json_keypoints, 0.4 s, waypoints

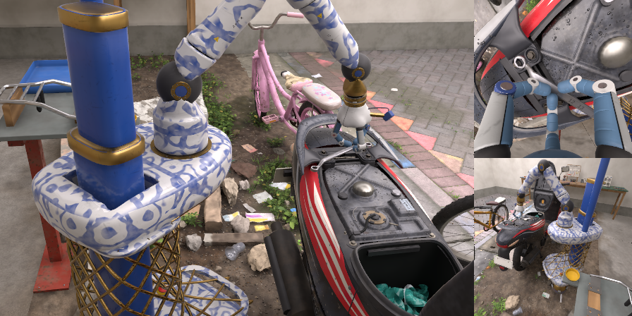R 442 -307 86, 19 -3 -98, -97 17 -19, 11, tips 0 -12 130, 15 8 132, -10 5 133. Base. Camera -696 -799 705, 68 55 -49, 64 -77 3
{"arm": {"points": [419.8, -303.1, 203.3, 457.3, -309.3, 88.5, 427.1, -303.9, 82.6], "thumb": [0.0, -12.4, 129.9], "index": [15.2, 7.9, 132.1], "middle": [-10.4, 4.6, 132.7]}, "base": [0.0, 0.0, 0.000]}

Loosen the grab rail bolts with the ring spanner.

{"arm": {"points": [417.9, -307.0, 196.5, 449.8, -312.1, 80.5, 430.5, -308.7, 76.7], "thumb": [0.0, -12.9, 131.1], "index": [11.2, 6.3, 129.5], "middle": [-5.7, 3.1, 129.6]}, "base": [-0.1, -0.2, -0.001]}
